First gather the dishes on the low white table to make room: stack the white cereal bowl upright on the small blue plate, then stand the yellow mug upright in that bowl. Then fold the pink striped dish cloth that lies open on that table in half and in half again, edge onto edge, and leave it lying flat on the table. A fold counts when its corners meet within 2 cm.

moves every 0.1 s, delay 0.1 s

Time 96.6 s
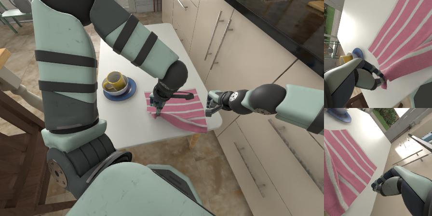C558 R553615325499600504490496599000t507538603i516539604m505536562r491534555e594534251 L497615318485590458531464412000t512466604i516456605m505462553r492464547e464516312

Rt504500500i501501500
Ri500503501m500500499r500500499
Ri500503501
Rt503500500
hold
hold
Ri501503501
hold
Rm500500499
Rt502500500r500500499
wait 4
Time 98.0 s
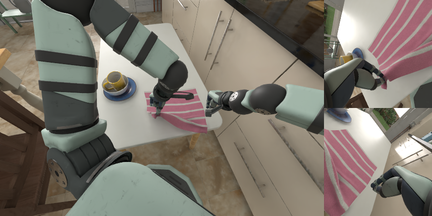C558 R553615325499600504490496599000t508538602i517538604m505537560r491534553e594534251 L497615318485590458531464412000t512466604i516456605m505462553r492464547e464516312

Rm500500499
hold
hold
Rr500501499
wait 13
Ri501503501
hold
hold
hold
hold
hold
hold
hold
hold
Ri500502501
hold
hold
R500500498500501500500t502501500i500501500m500500499
R501503494503504500500t502499500i500502500
R502506489506507499500t502497501i500504502m500500501r500499501
R503508486507508499500t502490501i499510502m500500503r500499503
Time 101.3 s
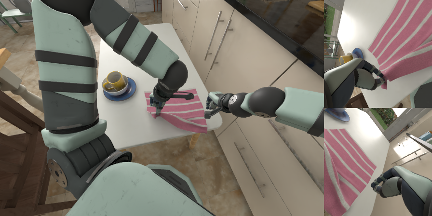C558 R553616324500600507495493600000t508538602i517539604m505537559r491535552e594534251 L497615318485590458531464412000t512466604i516456605m505462553r492464547e464516312

R502508486508508500500t502492501m500500504e505506500
R502509486509508500500t502491501i499509501e504508502
R502511486509507500500t501497501i499504500m500500501
R500511487509506499500t501495501i498505500 L501500499
R499512487510505499500t501498501i498503500
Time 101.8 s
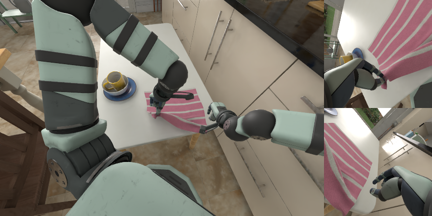C558 R555621317502597522509477597004t511527604i516551606m505536563r491534555e596537251 L497615318485590458531464412000t512466604i516456605m505462553r492464547e464516312

R498513488511503499500t501495500i498505500 L501500500
R498514489511502499500t501493500i498507500 L502500500
R497514490511501499500t501491500i499509500 L503500499
R496514491511500499500t501490500i499510499 L503500499
R496514491511500498500t501489500i499511499 L502500499
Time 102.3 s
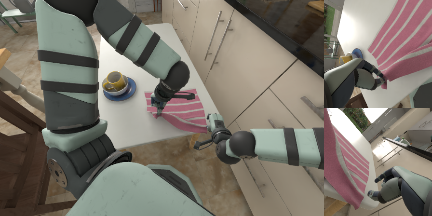C558 R553629312506590543512456589020t512517604i513562606m505536563r491534555e594547258 L498615319485590458531464412000t512466604i516456605m505462553r492464547e466516312

R496514490512501498500t500490500i499509499 L502500499
R496514490512500498500i500506500 L502499500
R497513491511500499500t500497500e472512522 L502499500
R497513492511500499500e478522517 L502500499
R497514492511500498500e485528515 L503500499
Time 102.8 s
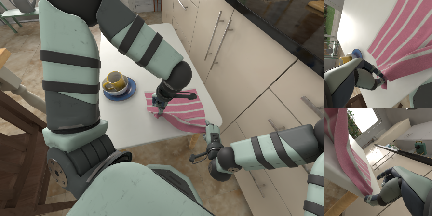C558 R552636308508580560511440579034t512507604i513572605m505536563r491534555e585553267 L499615319485590458531464412000t512466604i516456605m505462553r492464547e467516312

R497514495507500499500
R499514499
R500514501
R500513500
R499508495
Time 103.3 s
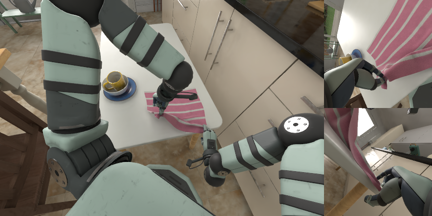C558 R551644307509574566510433574034t512507604i513572605m505536563r491534555e579564273 L500616319485590458531464412000t512466604i516456605m505462553r492464547e468517312

R499502490
R499500488
R499498489i500498500
R499494493
R499490497
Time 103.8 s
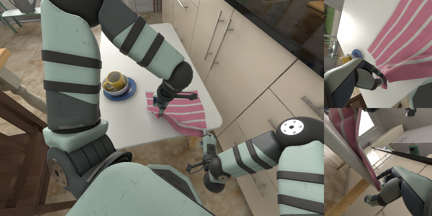C558 R551645302509575566510433574035t512507604i513572605m505536563r491534555e580568272 L500616319485590458531464412000t512466604i516456605m505462553r492464547e467517312

R499492499
hold
hold
R500499499
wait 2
R499503500
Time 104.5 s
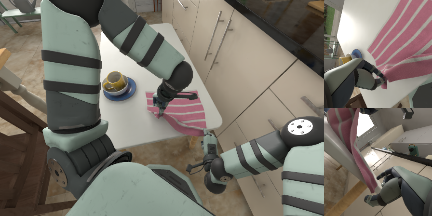C558 R551643302509575566511433574034t512507604i513571605m505536563r491534555e581566272 L500616319485590458531464412000t512466604i516456605m505462553r492464547e467517312

R498506502
R499504508
R501501515
R502500517
R502499515t500502500i500498500
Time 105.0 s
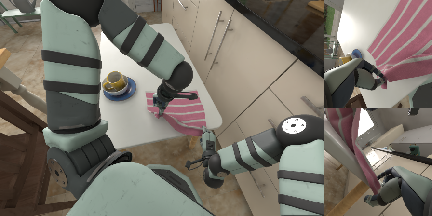C558 R551645307509574566511433574034t512507604i513571605m505536563r491534555e579566273 L500616319485590458531464412000t512466604i516456605m505462553r492464547e468517312

R502496509t500503500i500497500
R501494502t500507500i500493500m500500498r500500498
R499492498t500502500i500498500m500501500r501500500
R499491497t500502500i500498500m500500501
R500491497t500506500i500494500m500500499r500500499
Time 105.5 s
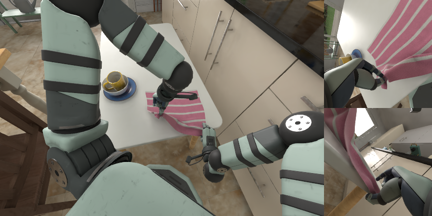C558 R551642310509575566511433574028t513512604i513566605m505537562r492534555e578562273 L500616319485590458531464412000t512466604i516456605m505462553r492464547e468517312

R500491497t500502500i500497500m500499500r500500501
R499492497t500504500i500496500
R500493497i500497500m500500501r500500501
R500495497t500507499i500493499m500501498r500500498
R499497498t500501500i500498500m500501500r499500500
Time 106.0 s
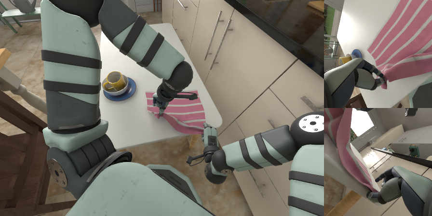C558 R551638308509575566511433574019t513516604i513561605m505536562r492534556e581559271 L500616319485590458531464412000t512466604i516456605m505462553r492464547e467517312

R499499498t500503500i500496500m500500501
Rt500503500i500497500r500500501
R500500498i500496500
R500500497t500504500i500496500
R500501497i500496500
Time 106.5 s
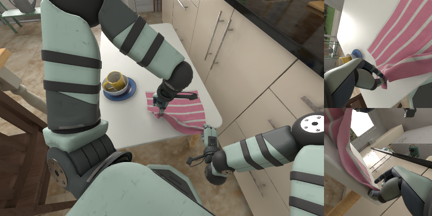C558 R551638307509575566511433574011t513522604i513555605m505536562r492534555e581559271 L500616319485590458531464412000t512466604i516456605m505462553r492464547e467517312

R500501497t500503500i500496500
R499501497t500503500i500496500
R499501497t500503500i500496500
R500501498t500504500i501495500
R500501498i501495500
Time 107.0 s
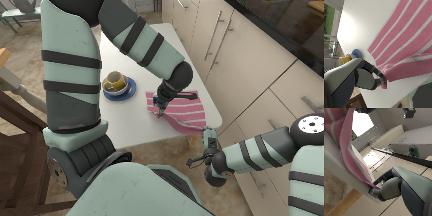C558 R551639306509575566511433574004t513526604i513549605m505536562r492534555e581560271 L500616319485590458531464412000t512466604i516456605m505462553r492464547e467517312

Rt500504500i501495500
Rt499504501i500495500
Ri500495499
Rt500505500i501495499
Rt500507500i501496499
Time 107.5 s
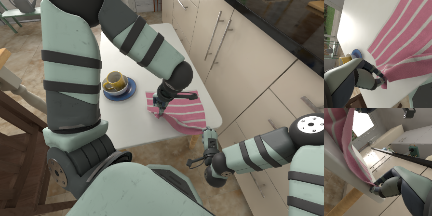C558 R551639306509575566511433574000t512530605i514542605m505536562r492534555e581561271 L500616319485590458531464412000t512466604i516456605m505462553r492464547e467517312

Rt500509499
Rt500507499i500498499
Rt501510496i501492497m500500499r500500499
Rt502513495i502488495m500500497r500500497
hold
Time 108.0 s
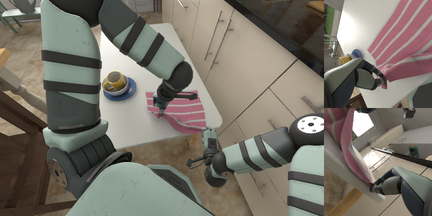C558 R551639306509575566511433574000t512531606i514542605m505536562r492534555e581561271 L500616319485590458531464412000t512466604i516456605m505462553r492464547e467517312

Rt501516495m500500497r500500498
Ri501489496m500500497r500500498
Rr500500498
Rm500500497r500500498
Rr500500498
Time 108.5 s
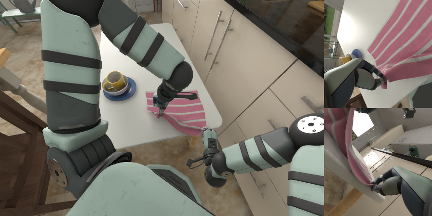C558 R551639306509575566511433574000t511535605i519541605m505536557r492534551e581561271 L500616319485590458531464412000t512466604i516456605m505462553r492464547e467517312

Rm500500497r500500498
Rr500501498
Rm500501498
Rr500501499
Rm500501499r500501499
Rt503510497i497491496
Rt503509497i497492496
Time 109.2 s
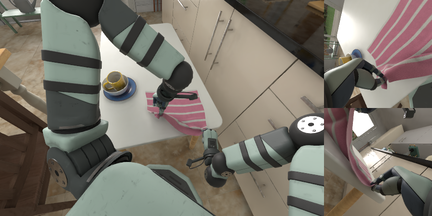C558 R551639306509575566511433574000t510536605i519541605m505538553r492535548e581561271 L500616319485590458531464412000t512466604i516456605m505462553r492464547e467517312

Rm500500501
Rt505508498i501491497
R500498499i501491497r500500501
R500497499m500500501
R500493501499500500500
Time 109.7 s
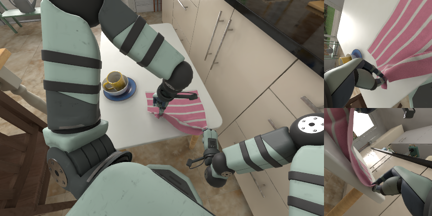C558 R551639306509574566511433574000t507536604i515542605m505538554r492535548e581561271 L500616319485590458531464412000t512466604i516456605m505462553r492464547e467517312

R500487505495500500500t506508498
R500483509492500501500r500500501
R501481512490500501500m500499501
R499482514489499502500
R497483514490499502500
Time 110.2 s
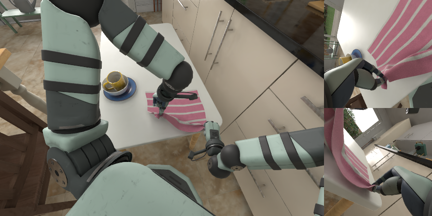C558 R551631311508583556511444582000t507536605i514542605m505537555r492535549e589552264 L500616319485590458531464412000t512466604i516456605m505462553r492464547e468517312

R498484513492499501500e542545472
R504489508495500501500e519528487
R500494503498500500500
hold
hold
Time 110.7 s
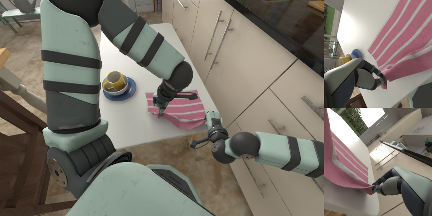C558 R551626315506588546511453588000t507536605i514542605m505537555r492535549e605565253 L500615319485590458531464412000t512466604i516456605m505462553r492464547e467517312

hold
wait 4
R500486512493497500500 L494495508501501497500
R501474526485495501500e498477497 L488490517502502495500
R500469532482494501500i501492497 L484489521502503494500
R500471533483492501500 L485490522501504494500
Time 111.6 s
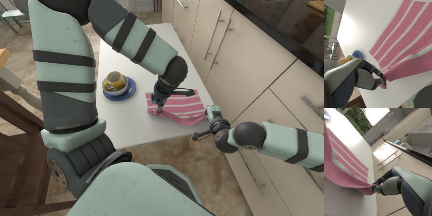C558 R551621321504593537508463592000t507536605i514542605m505537555r492535549e604560253 L497613323488591460528464411000t512466604i516456605m505462553r492464547e461516312

R498474535483491500500 L486492523501504493500
R497479536483490500500 L486495523501503493500e467510505
R495489538484491500500 L486502525502503494500
R495500539486494500500 L488510526503502496500
R496510536491497500500 L491515527505502498500
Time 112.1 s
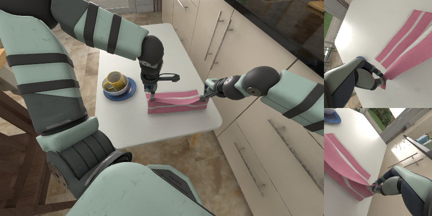C558 R550610342500600503491497600000t507536605i514541605m505537555r492535549e588550264 L489612338498593463517464408000t512466604i516456605m505462553r492464547e442521315

R497515533496498500500 L494516526506502499500
R498519530500498500500 L496517524508501500500
R498521526502498500500 L497518522509500501500
R499523521504499500500 L499521517510500502500
R500526516505499501500 L499523510512500502500
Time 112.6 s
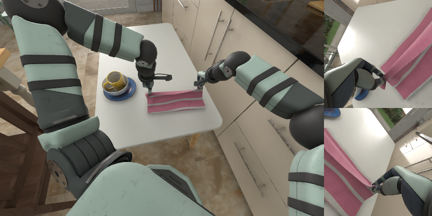C558 R548618357500600497487503599000t507535605i514541605m505537555r492535549e576556272 L486621351497596474515474405000t512466604i516456605m505462553r492464547e443526319

R500527509504500501500 L500524502512500502500
R500527505503500500500e498523503 L501524497510500501500
R500525502502500500500e498523503 L501522495506500500500
R500520500e498517502 L500518496
R500511499e498508501 L500510497501500500500e504509506
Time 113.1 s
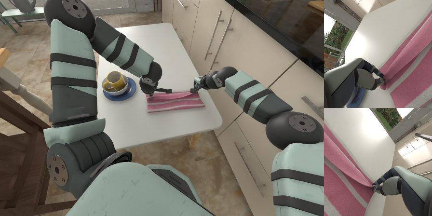C558 R548633363500600503486497599000t507535605i514541605m505537555r492535549e574567275 L486634353495599491515492401000t512466604i516456605m505462553r492464547e453532325

hold
hold
L500498499
hold
hold
R501499499
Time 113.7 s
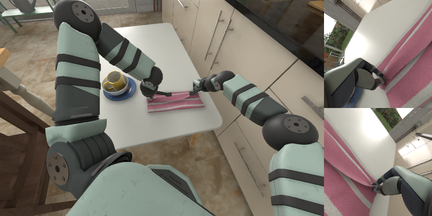C558 R548636363500600503486497599000t507535605i514541605m505537555r492535549e573569275 L486637353495600492515493401000t512466604i516456605m505462553r492464547e454534326

R502499499
hold
hold
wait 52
R499485492499501500500
R499471485498501499500
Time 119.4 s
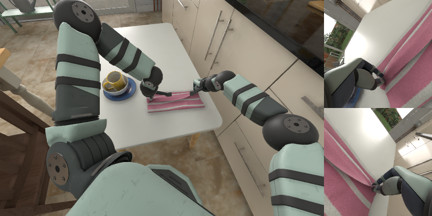C558 R548636363500600502486497599000t507535605i514541605m505537555r492535549e574569275 L486637353495600492515493401000t512466604i516456605m505462553r492464547e454534326

R498466480497501499500
R497469477497501500500 L501498499
R497472474497500500500
R497477476497500500500
R500493494
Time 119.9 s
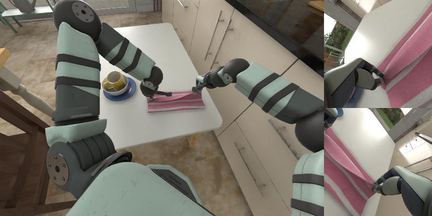C558 R547619351500600498488502599000t507535605i514541605m505537555r492535549e581556270 L486636353495600492515493401000t512466604i516456605m505462553r492464547e454534326

R502509514500499500500
R503519521502499500500
R504521519504499500500
R504523514504499501500
R502525509504499501500e498523504
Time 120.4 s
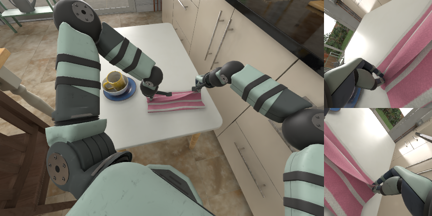C558 R548626359500600500486500599000t507535605i514541605m505537555r492535549e577559272 L486636353495600492515493401000t512466604i516456605m505462553r492464547e455534326

R501523505e498521503
R501519503
R500510501
R500503499501500500500
hold
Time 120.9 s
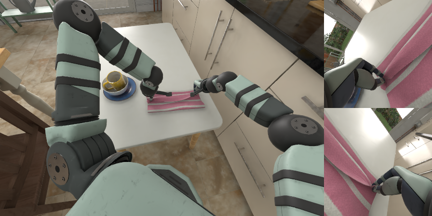C558 R549636361500600503486497599000t507535605i514541605m505537555r492535549e576568274 L486636353495600492515493401000t512466604i516456605m505462553r492464547e454533326

hold
hold
hold
hold
hold
hold
R500499499
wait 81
R500499500499500500500
R500499502 L500499499501500500500t502489496i500512495m500500501r500501501
R500498502499500500500 L500500499502500501500t501497499i499503498m500501504r500501504
